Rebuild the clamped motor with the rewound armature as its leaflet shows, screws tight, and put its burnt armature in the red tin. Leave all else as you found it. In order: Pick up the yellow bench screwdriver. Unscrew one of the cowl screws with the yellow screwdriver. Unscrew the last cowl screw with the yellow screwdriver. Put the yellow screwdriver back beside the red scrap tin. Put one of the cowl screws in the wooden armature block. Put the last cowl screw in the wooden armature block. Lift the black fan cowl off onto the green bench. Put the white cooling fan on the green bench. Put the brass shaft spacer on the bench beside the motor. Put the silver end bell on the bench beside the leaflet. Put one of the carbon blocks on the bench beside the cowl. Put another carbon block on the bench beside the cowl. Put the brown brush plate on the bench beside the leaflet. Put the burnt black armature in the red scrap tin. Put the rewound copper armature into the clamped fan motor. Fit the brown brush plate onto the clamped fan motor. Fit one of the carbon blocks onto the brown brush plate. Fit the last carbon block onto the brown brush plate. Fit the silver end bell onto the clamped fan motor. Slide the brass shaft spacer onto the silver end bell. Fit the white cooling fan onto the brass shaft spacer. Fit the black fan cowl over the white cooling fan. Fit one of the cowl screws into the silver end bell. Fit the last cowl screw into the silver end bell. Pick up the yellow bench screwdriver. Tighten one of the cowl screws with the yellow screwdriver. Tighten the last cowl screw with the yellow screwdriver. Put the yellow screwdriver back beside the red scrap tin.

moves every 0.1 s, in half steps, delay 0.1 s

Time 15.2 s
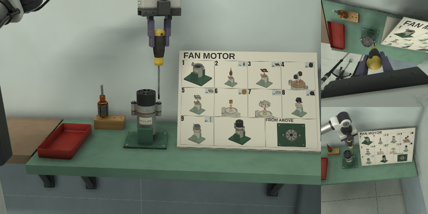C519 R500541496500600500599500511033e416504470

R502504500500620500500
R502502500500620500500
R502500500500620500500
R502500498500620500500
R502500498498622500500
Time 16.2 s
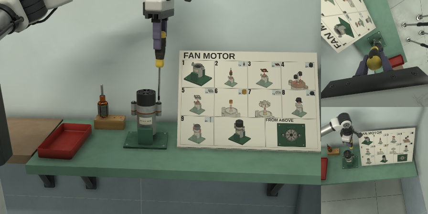C519 R500541495500600501447501415033e417510472

R500500500498620500500
R500500500500620500500e498492498
R498500498500620500500e491482495
R498498498500620500500
R498502500500622500500
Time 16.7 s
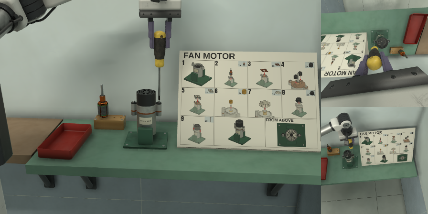C519 R500541495500600500401500511033e417510472

R498506500500614500500
R498508500500570500500
R500510500500518500500
R502508500500454500500
R502504500500406500500
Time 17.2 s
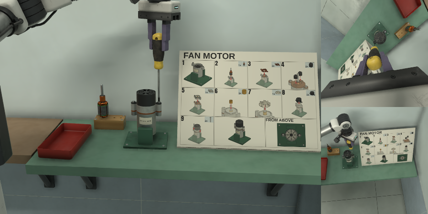C519 R500543495500600501413500549033e416512473

R502504500500382500500
R502504502500378500500
R502504502500378498500
R500504502500378500500
R500504502500376500500
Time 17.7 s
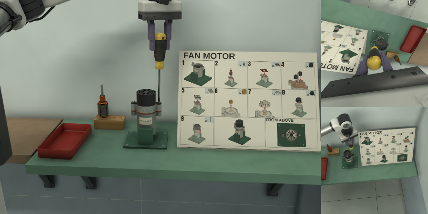C519 R500542495500600500417500445033e416508471

R500504502500376500500
R500504502500378500500
R500504502500378500500e500496498
R500504502500376500500
R498504502500376500500
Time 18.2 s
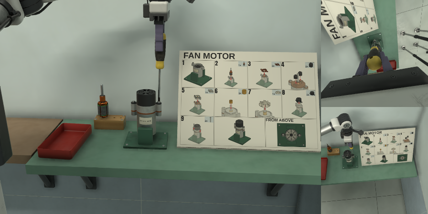C519 R500542495500600500514500401033e416505470

R498504502500378500500
R498504502500378500500
R498504502500378502500
R498504500500378500500
R498504500500376500500e498500500
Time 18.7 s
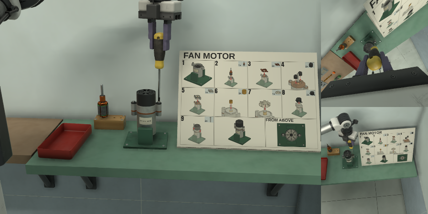C519 R500542496500600500591500459033e416501468

R498504500500376500500
R498504500498378500500e500498500
R498504500500378500500e498498500
R500504498500378500500e499508504
R500504498500386500500
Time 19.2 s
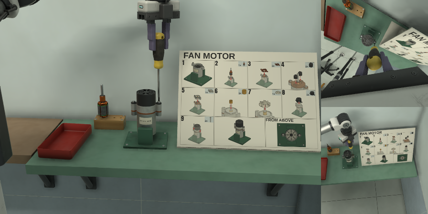C519 R500542495500600500568500573033e415500468

R500504500500428500500e500502502
R500504500
R500504500498494500500
hold
hold
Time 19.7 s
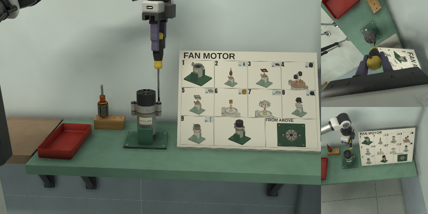C519 R500542496500600500541500591033e414500468

R502492500500550500500
R502484500500600500500
R502486500500620500500
R502494502500620500500
R500502502500620500500
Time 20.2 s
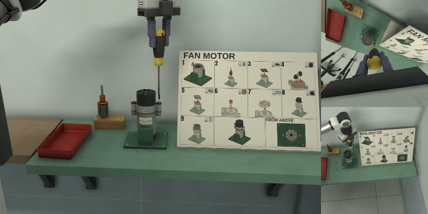C519 R500540496500600500594500533033e416503469

R502506500500620500500
R502504500500620500500
R502502500500620500500
R502500500500622500500
R502500498500622500500
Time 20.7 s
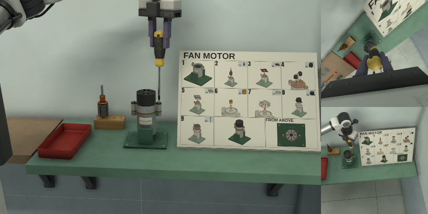C519 R500541496500600500571500429033e417508471

R502500498500620500500
R500498498500620500500
R500500498500620502500
R500500498498620500500e504502501
R500500498498620500500e498494498
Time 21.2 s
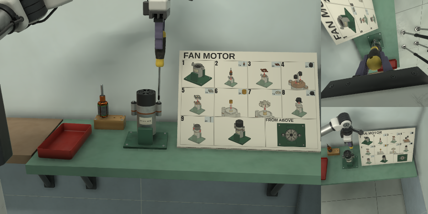C519 R500541495500600501478500402033e417510472

R498498500500620500500
R500498498500622500500
R500500498500622500500
R500500498500620500500e496494499
R498500500500620500500
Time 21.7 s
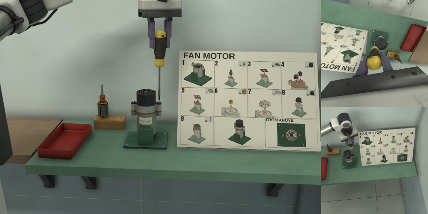C519 R500541495500600500401500489033e417510472

R498502500500620500500
R498506500498612500500
R498508500500572500500
R500510500500518500500
R500508500500454500500
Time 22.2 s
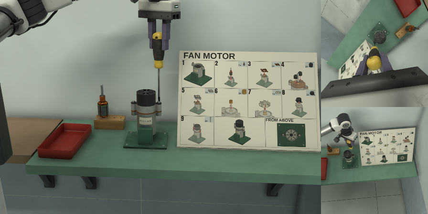C519 R500542495500600500419500559033e417512473

R502506500500404500500
R502506500500382500500
R502504502500378500500
R502504502500378500500
R502504502500378500500
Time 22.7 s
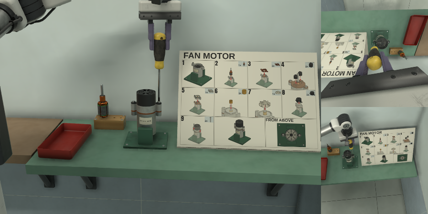C519 R500542495500600500407500464033e416509472

R500504502500378500500
R500504502500376500500
R500504502500376500500
R500504502500378500500
R498504502500378500500
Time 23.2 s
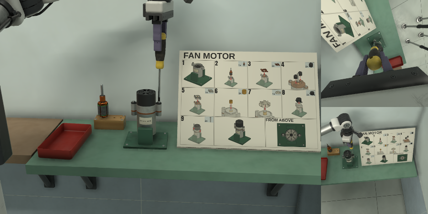C519 R500542495500600500492500400033e416505470

R498504502500378500500
R498504502500378500500e499490496
R498504502500376502500
R498504502500376502500
R498504500500378500500
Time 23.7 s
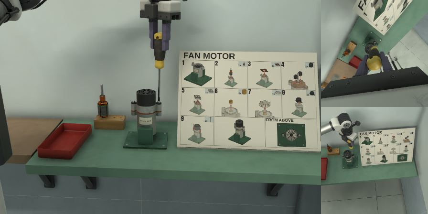C519 R500542496500600500586500450033e416501468

R498504500500378500500e498498500
R498504500500378500500
R498504500498378500500e500496498
R498504500500378500500e498502500
R500504498500378500500e499512506
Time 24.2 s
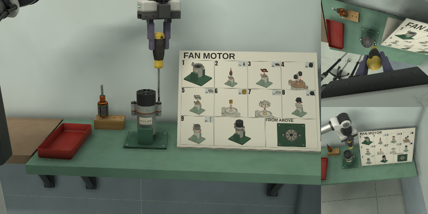C519 R500542496500600500583500556033e415500468

R500504498500386500500
R500504500498428500500
R500504500498472500500
hold
hold
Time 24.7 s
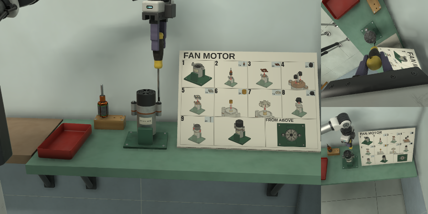C519 R500542495500600500542500591033e415499468

R500492500500548500500
R500484500498598500500
R502486502498620500500
R502496502500620500500
R502502500500620500500
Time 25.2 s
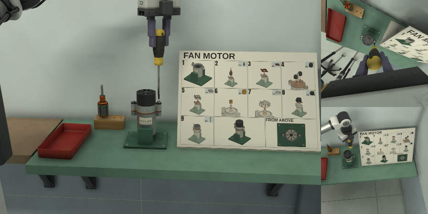C519 R500540496500600500594500533033e416502469

R502504500500620500500
R502504500500622500500
R502502500500622500500
R502500500500620500500
R502498498498620500500
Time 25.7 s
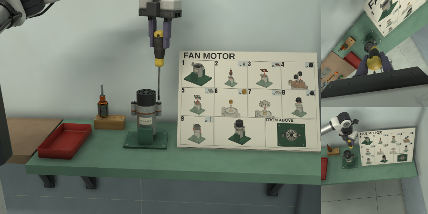C519 R500541496500600500571501429033e417507471

R500500498498620500500
R502500498498620500500
R500500498500620500500
R500500498500622500500
R500500498498622500500e496500499
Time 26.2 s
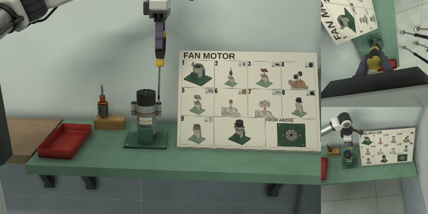C519 R500541495500600501467500406033e417510472

R500500498498620500500
R500498500500620500500
R498500500500620500500
R498500500500620500500e496494499
R498500498498620500500e493488497
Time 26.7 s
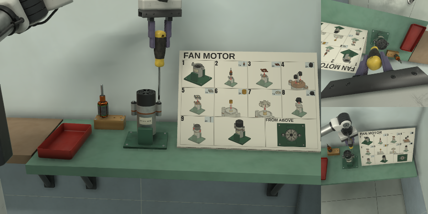C519 R500541495500600500401500489033e417511472

R498500498498620500500
R498504500500612500500
R500510502500572500500
R500510500500518500500
R502506498500454500500
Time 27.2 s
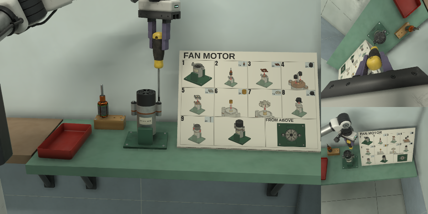C519 R500542495500600500419500559033e417512472

R502506500500406500500
R502506502500382500500
R502504500500378500500
R502504500500378500500
R500504502500378500500
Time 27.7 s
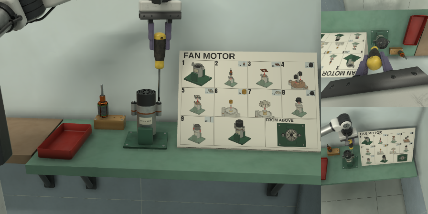C519 R500542495500600501407500464033e416508471

R500504502500378500500
R500504502500378500500
R500504502500376500500e499492496
R500504502500376500500
R498504502500378500500
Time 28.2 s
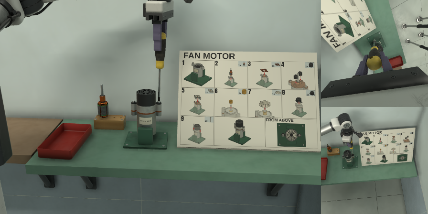C519 R500542495500600501481501402033e416505470

R498504502500378500500
R498504502500378500500
R498504502500378500500
R498504502500378500500
R498504500500378502500e499490496
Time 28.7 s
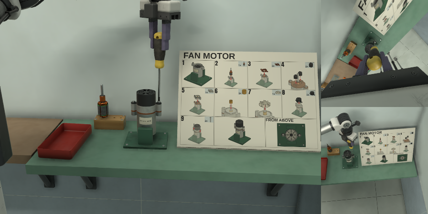C519 R500542496500600500586500449033e415500468

R498504500500378502500e500504502
R498504500500378500500
R498504500500376500500e498498498
R498504500500376500500e499508504
R498504500500378500500e499508504
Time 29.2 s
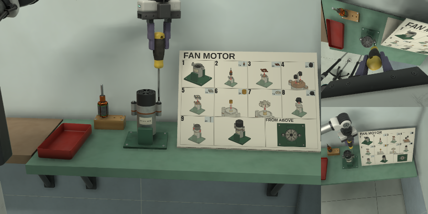C519 R500542496500600500588500547033e415499468

R498504500500386500500
R500504498500428500500
hold
R500504500498494500500
R500504500498498500500
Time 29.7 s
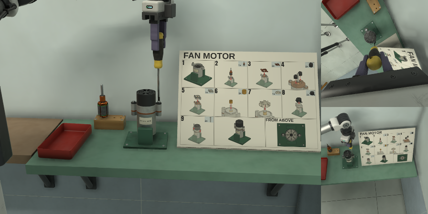C519 R500542495500600500542500591033e415499467

hold
R500500500500518500500
R500488500500564500500
R502482502498604500500
R502488500500618500500
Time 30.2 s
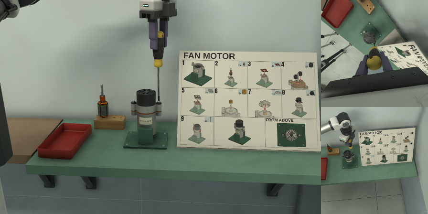C519 R500540496500600499575500566033e415500468

R502500500500620500500
R500504502500620500500
R502504502500620500500
R502502500500620500500
R502500498500622500500
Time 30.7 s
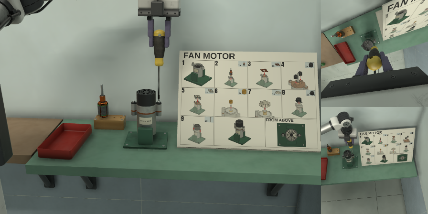C519 R500540496500600500592500461033e417505470

R502500498500622500500
R502500498500620500500
R502500500498620500500
R502500498498620500500
R500500498500620500500
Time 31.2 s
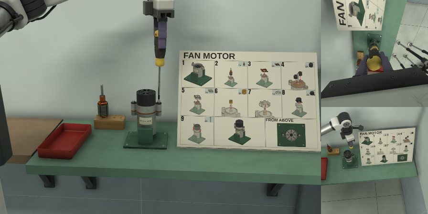C519 R501541495500600500505500400033e417509471

R500500498500620500500
R500500498498622500500e500498500
R500500498500622500500
R498498498500620500500
R498500500500620500500
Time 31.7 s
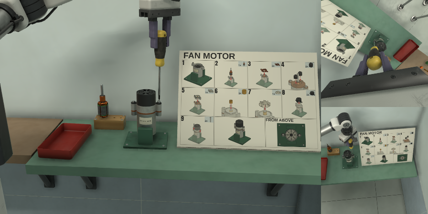C519 R500541495500600500412500453033e417511472

R500500500500620500500e500498500
R498500498498620500500e495488497
R498502500498620500500
R498506502500602500500
R500510500500556500500
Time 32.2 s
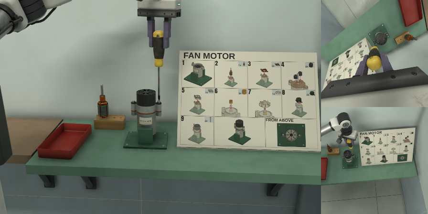C519 R500541495500600500416500555033e417511472

R500508500500500500500
R502506498500438500500
R502506500500396500500
R502504500500380500500
R502504500500378500500
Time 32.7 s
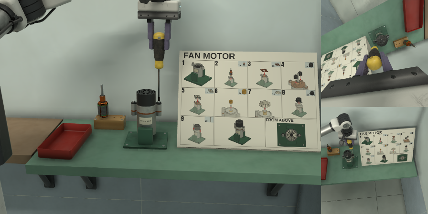C519 R500542495500600500400500501033e416509472

R500504502500378500500
R500504502500378500500
R500504502500378500500
R500504502500376500500
R500504502500376500500e500494498
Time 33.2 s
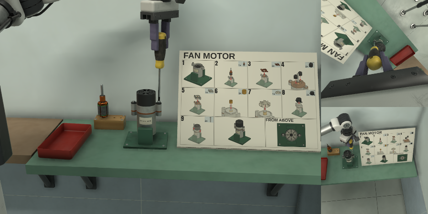C519 R500542495500600501455500410033e416505470

R500504502500378500500
R498504502500378500500
R498504502500378500500
R498504502500378500500
R498504502500378500500
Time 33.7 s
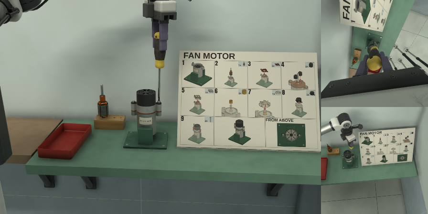C519 R500542495500600500561500421033e416502469

R498504502500378500500
R498504500500378502500e500500498
R498504500500376502500
R498504500500378500500e498498500
R498504500500378500500e496504503
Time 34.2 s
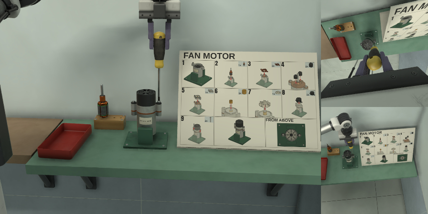C519 R500542496500600500599500510033e415500468

R498504500500378500500e499510504
R498504500500378500500
R498504500500396500500
R500504500500442500500
R500504500
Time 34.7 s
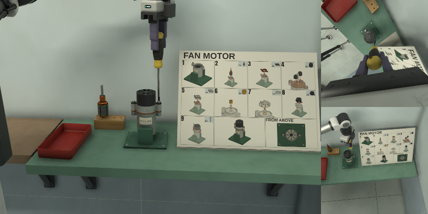C519 R500542495500600500544500590033e415499467

hold
hold
R500492500500550500500
R502482502498600500500
R502486502498618502500
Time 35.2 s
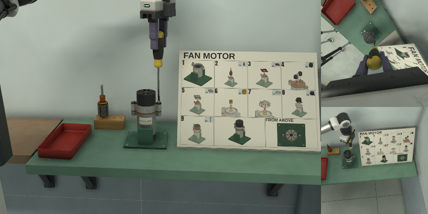C519 R500540496500600499571500570033e415500468

R502496500500618500500
R500504500500620500500
R500504502500622500500
R502504500500622500500
R502502500500620500500
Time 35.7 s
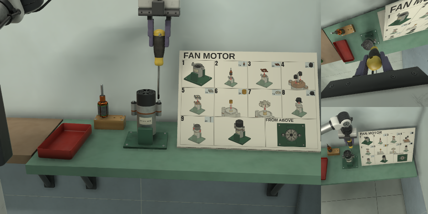C519 R500540496499600500594501467033e417505470

R504500497498620498500
R502500498498620500500
R502498498500620500500
R502500498500620500500
R500500498500620500500
